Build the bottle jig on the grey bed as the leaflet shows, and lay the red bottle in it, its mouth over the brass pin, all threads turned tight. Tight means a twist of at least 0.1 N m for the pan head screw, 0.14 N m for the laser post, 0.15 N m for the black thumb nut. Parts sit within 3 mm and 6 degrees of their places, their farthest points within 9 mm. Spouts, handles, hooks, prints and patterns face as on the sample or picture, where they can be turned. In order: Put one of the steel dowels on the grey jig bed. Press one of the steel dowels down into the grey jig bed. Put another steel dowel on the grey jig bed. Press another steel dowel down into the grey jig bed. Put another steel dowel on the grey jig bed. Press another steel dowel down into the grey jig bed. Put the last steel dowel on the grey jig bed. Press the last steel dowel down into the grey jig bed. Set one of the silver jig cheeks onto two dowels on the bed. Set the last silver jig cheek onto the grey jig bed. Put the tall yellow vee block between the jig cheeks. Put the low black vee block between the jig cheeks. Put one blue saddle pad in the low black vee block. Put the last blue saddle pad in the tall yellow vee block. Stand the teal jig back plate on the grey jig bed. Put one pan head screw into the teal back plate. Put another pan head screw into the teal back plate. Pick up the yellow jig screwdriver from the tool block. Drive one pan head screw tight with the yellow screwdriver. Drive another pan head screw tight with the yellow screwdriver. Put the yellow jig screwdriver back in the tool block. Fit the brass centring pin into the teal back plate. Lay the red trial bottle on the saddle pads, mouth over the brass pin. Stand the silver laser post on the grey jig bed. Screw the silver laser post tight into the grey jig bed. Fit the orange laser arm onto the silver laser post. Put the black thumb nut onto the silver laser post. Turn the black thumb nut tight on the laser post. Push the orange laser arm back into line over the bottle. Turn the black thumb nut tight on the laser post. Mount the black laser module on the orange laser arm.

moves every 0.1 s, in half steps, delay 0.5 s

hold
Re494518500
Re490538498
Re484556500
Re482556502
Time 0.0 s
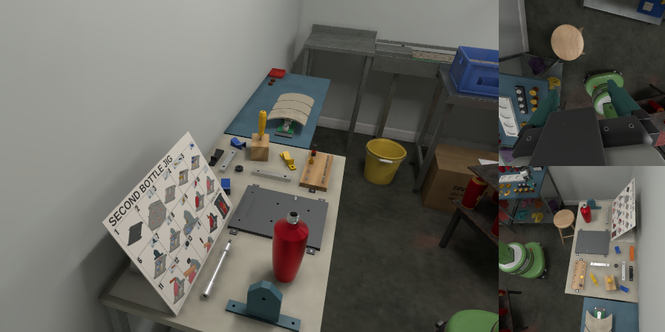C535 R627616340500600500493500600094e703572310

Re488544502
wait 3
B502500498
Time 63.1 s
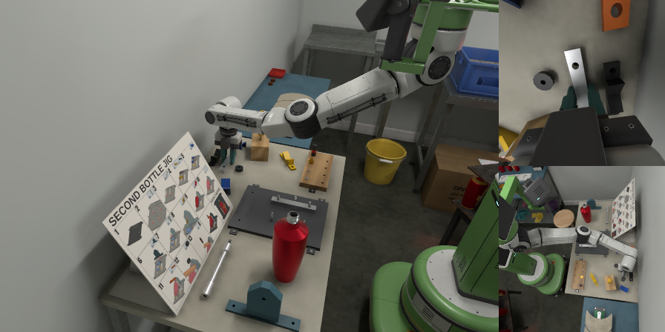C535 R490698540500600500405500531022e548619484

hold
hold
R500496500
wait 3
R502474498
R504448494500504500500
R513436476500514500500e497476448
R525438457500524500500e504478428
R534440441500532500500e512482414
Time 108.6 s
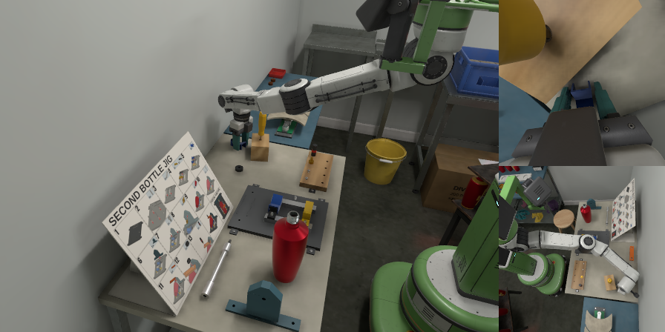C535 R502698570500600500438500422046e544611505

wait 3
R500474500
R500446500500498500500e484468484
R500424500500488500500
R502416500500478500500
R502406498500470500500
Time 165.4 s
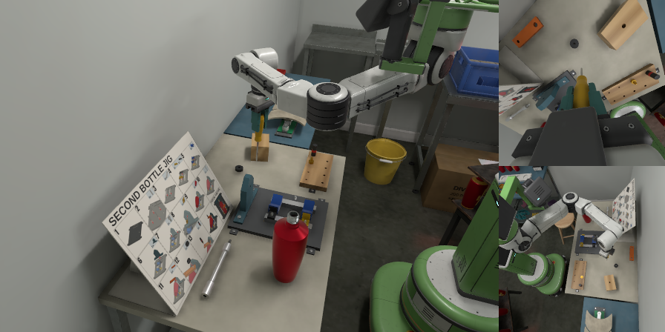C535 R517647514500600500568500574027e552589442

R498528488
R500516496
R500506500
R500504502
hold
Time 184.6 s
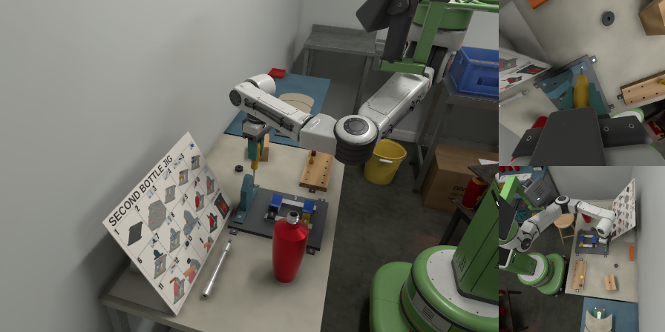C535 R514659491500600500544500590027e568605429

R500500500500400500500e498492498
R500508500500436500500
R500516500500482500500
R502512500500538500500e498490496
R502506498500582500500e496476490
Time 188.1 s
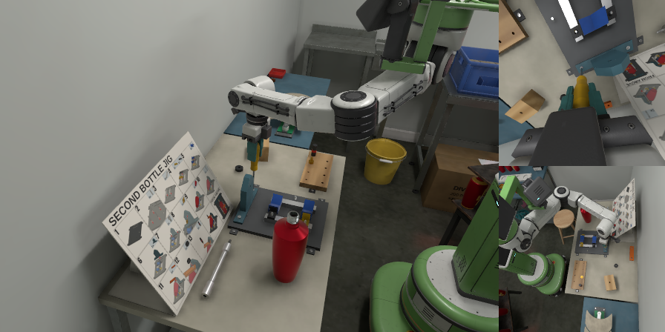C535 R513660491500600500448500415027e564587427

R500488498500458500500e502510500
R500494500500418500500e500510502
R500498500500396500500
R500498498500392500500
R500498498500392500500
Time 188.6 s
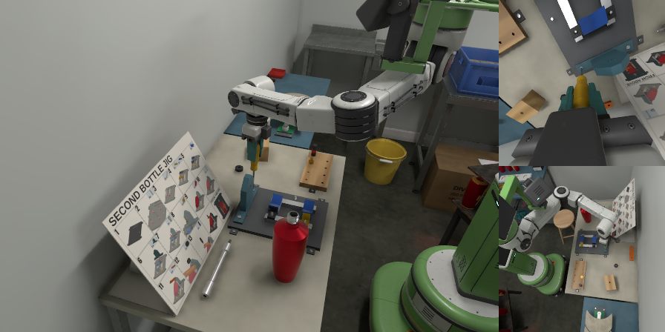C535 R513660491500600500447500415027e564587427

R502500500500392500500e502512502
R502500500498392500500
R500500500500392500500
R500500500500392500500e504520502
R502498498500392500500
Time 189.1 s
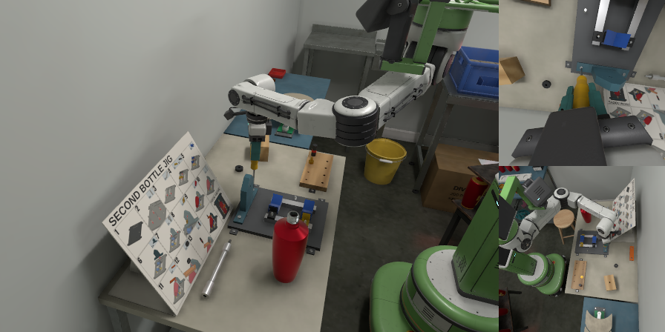C535 R513658490500600500513500401027e565591427

R502498500500392500500e504518502
R502500500500392500500
R500500502500392500500e502516504
R502500502500392500500
R502498500500394500500
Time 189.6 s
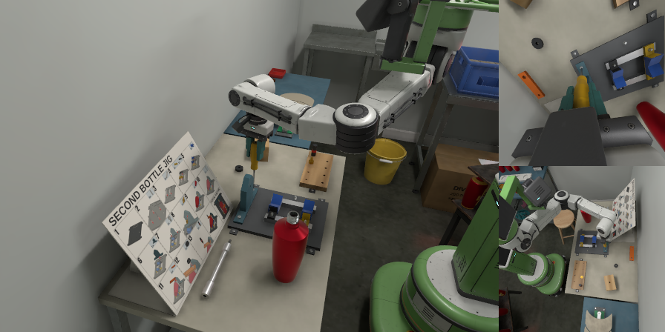C535 R513659490500600500590500456027e566596427

R502498500500392500500
R500500500500392500500e504522506
R500500502500392500500
R500498502500392500500
R502498502500392500500e504526510
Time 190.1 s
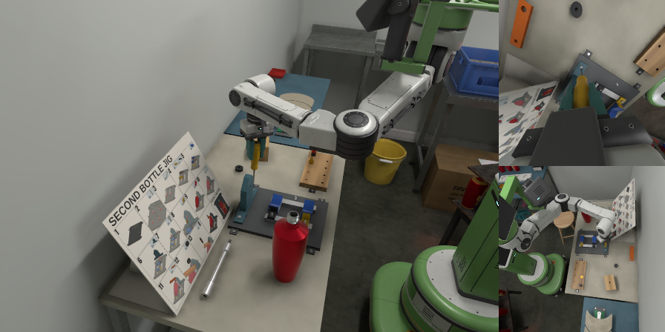C535 R514659491500600500586500550027e567601428

R500500502500392500500
R500500500500392500500e502514506
R500500500500392500500e498496500
R500500500500400500500e498490496
R500508502500436500500
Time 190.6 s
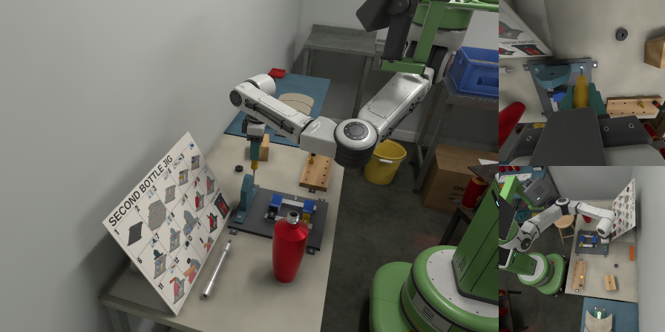C535 R514659491500600500506500600027e569608430

R500514500500482500500
R500510500500540500500
R502506498500584500500e496478492
R502506500498604500500
R502506498498608500500e494472492
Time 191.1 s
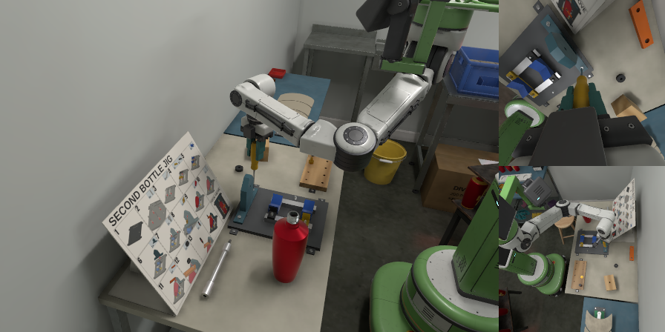C535 R514659491500600500422500562027e569610430

R500506498498610500500
R500506498500610500500e496476492
R500506498500610500500
R500506500498610500500e494474494
R500506500498612500500
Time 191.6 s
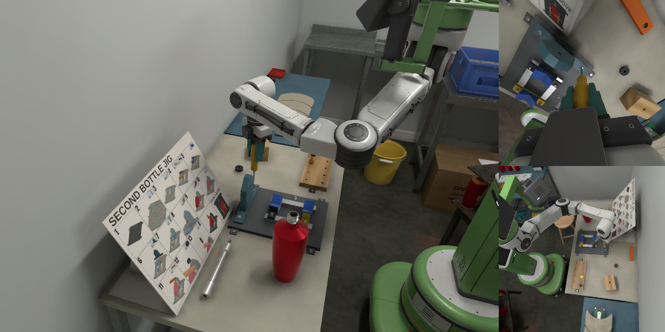C535 R514660491500600500450500587027e569607429

R500506500500612500500
R500506498500610500500
R500506498500610500500
R500506500500610500500
R500506500500610500500
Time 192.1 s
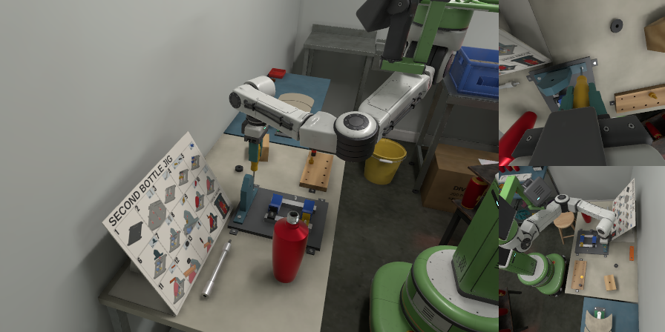C535 R514660491500600500544500590027e567601428

R500506500498610500500
R500506500500610500500e494480500
R500506500500610500500
R500506500500610500500
R500506500498612500500e494484502
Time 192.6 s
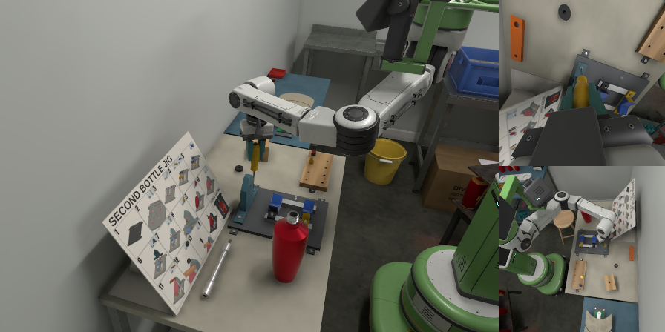C535 R513660490500600500599500513027e566596427

R500506500498612500500
R502506500498610500500
R502506500500610500500e496488502
R500506500500610500500
R500506500500602500500
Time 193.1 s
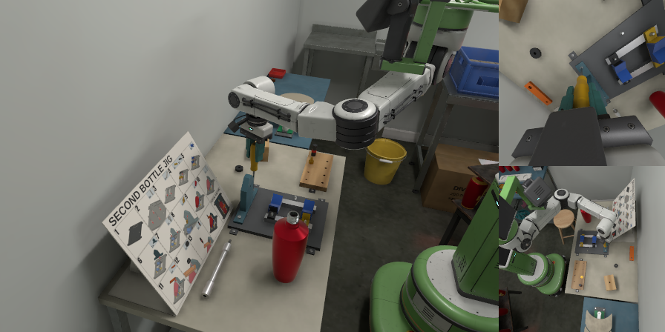C535 R513660491500600500566500425027e565592427

R502506500498566500500e500508502
R502506500498528500500
hold
R500506498
hold
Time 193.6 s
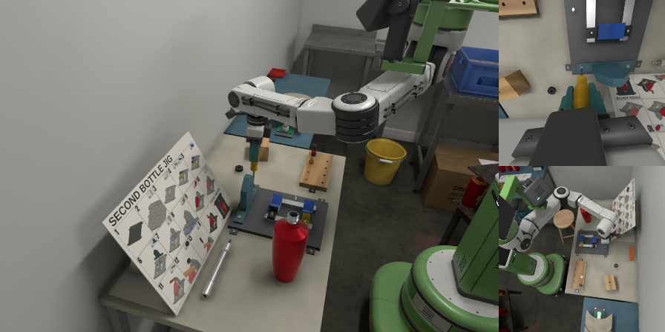C535 R513660491500600500474500404027e564588427

R500502498
R500494498
R500488498500478500500
R500490498500436500500
R500496498500404500500e502508500
R500500498500394500500
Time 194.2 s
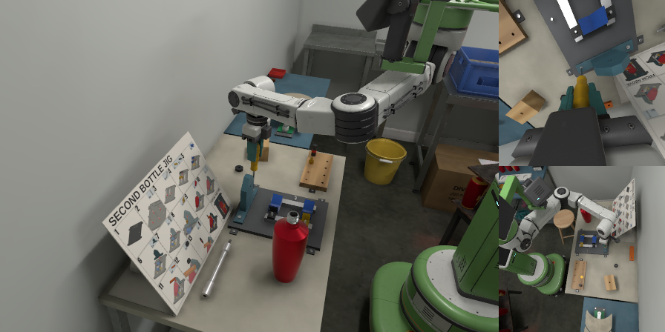C535 R513660491500600500447500415027e564589427

R500498500500392500500
R502500500500392500500e502516502
R502500500500392500500
R502498500500392500500e504514500
R500498500500392500500
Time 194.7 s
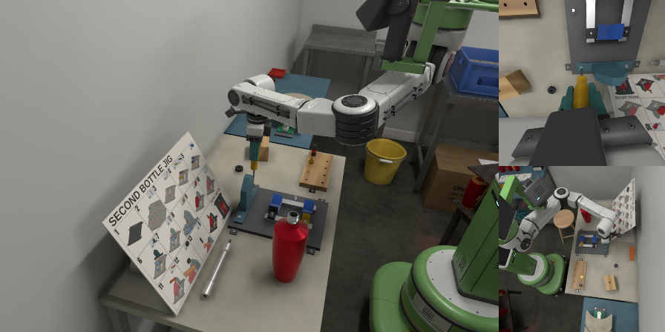C535 R513659491500600500494500400027e565590427

R502500500500392500500e502514502
R502500500500392500500
R502498500500392500500
R502498500500392500500e504518504
R500500500500392500500
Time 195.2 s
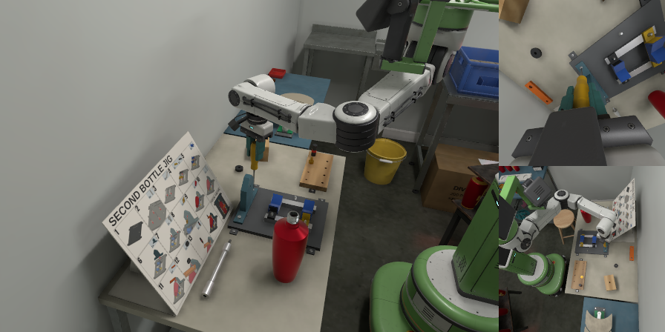C535 R513659491500600500579500439027e566594427

R500500500500392500500
R502500500500392500500e504522504
R502498500500392500500
R502498502500392500500
R500500502500392500500e504524508
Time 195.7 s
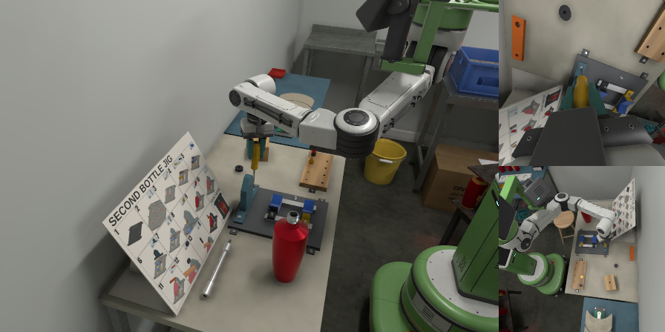C535 R514659490500600500595500532027e567599427

R500500502500392500500
R500500500500392500500
R500498502500392500500e506528510
R500498502500392500500e500506504
R500498502500392500500e498498500
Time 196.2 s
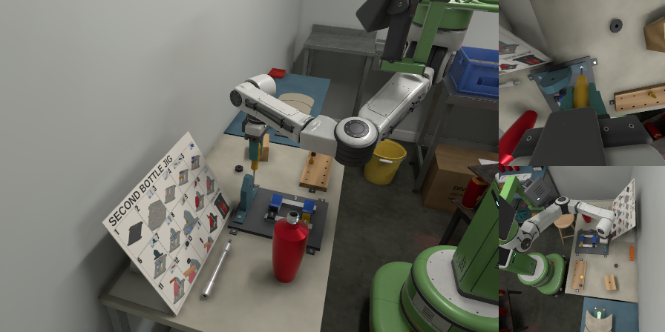C535 R514659491500600500526500597027e568605429

R500504500500416500500
R500512500500458500500
R500514500500510500500
R502508500500560500500e498482492
R502506498500590500500e494472490
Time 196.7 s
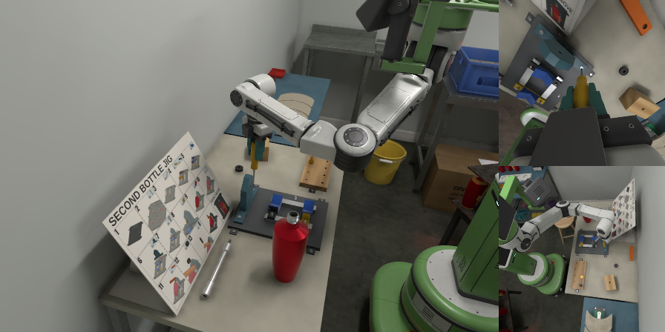C535 R514659491500600500434500575027e569611431

R502506498500602500500
R500506500498604500500
R500506500498604500500e492472494
R500506498498602500500
R502506498500602500500
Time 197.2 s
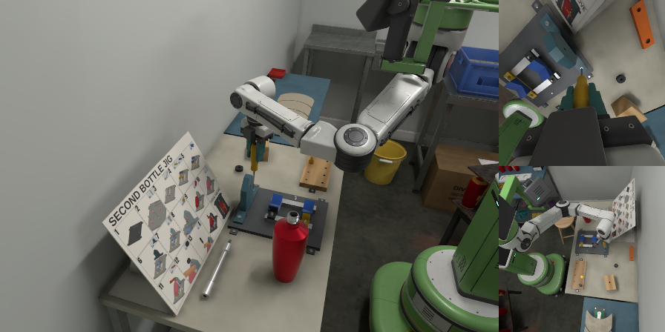C535 R514660491500600500433500574027e569611431

R500506498500604500500e496478494
R500506498498604500500
R500506500498604500500
R500506500498604500500
R500506498500602500500
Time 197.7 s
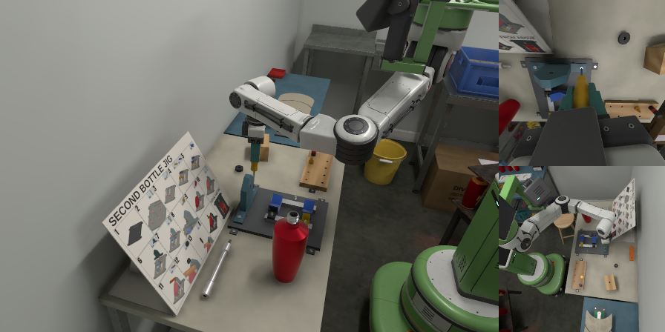C535 R514660491500600500518500598027e568604428

R500506498500602500500
R500506500500582500500
R500506500498544500500
hold
hold
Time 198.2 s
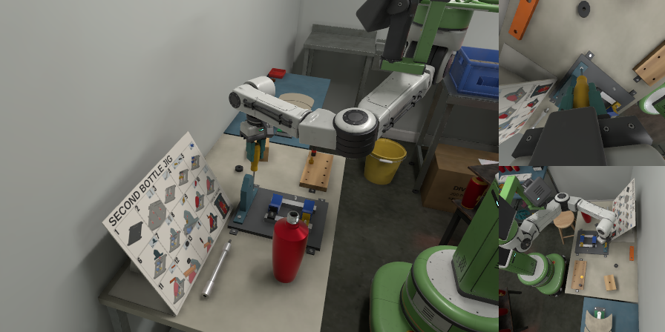C535 R514660491500600500589500545027e567599427

hold
R502506500500506500500
R502506500500526500500
R500506500500550500500
R500506500498562500500
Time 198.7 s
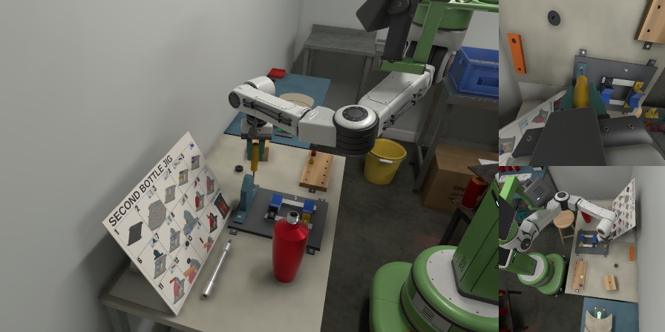C535 R513660491500600500600500502027e566597427

R500506500498560500500
R500506500500540500500
hold
hold
hold
R502504500498500500500e498494500
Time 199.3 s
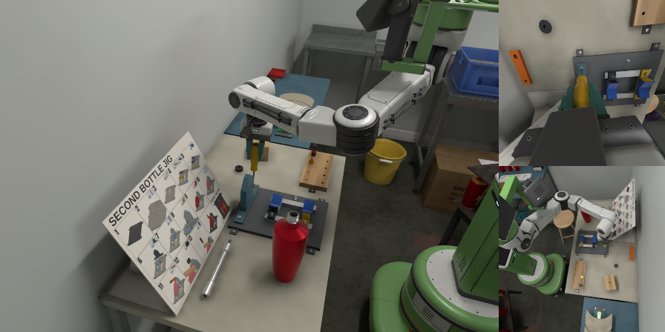C535 R513660491500600500597500475027e566596427

R502502500498494500500e498494500
R502496498500494500500e500492498
R500488498e500492498
R500474500
R500470502498492500500
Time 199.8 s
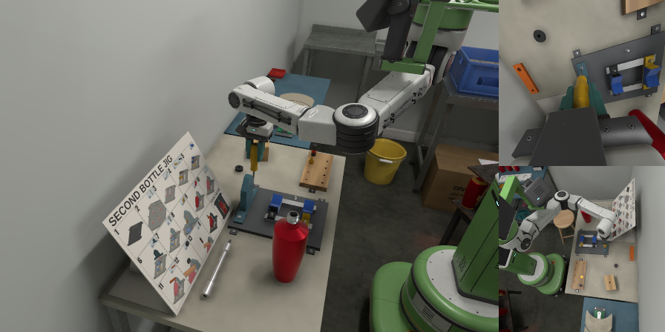C535 R513660491500600500592500461027e566596427

R502478500500456500500
R500492500500416500500
R500498500500396500500e502516502
R500500500500392500500
R500498500500392500500e504518502
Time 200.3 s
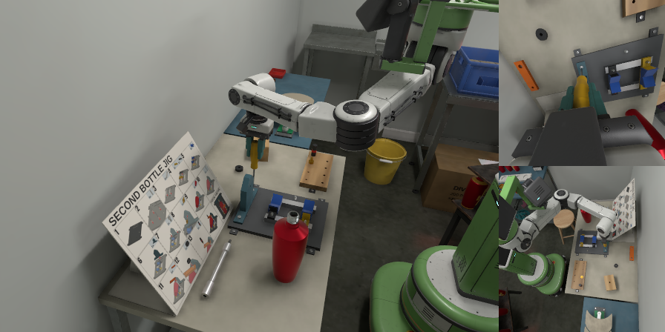C535 R513657490500600500593500464027e566593427

R502500500500392500500
R500500500500392500500e504516502
R500500500500392500500
R500498500500392500500
R502498502500390500500e504522504
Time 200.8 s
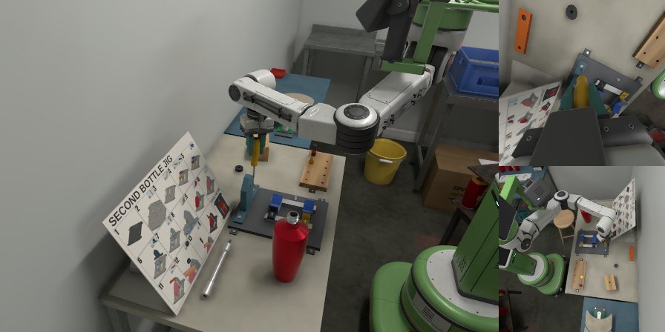C535 R513655490500600500591500542027e566596427

R502500500500390500500
R500500500500392500500
R500500500500392500500e504524508
R500498500500392500500
R500498500500392500500e500500500
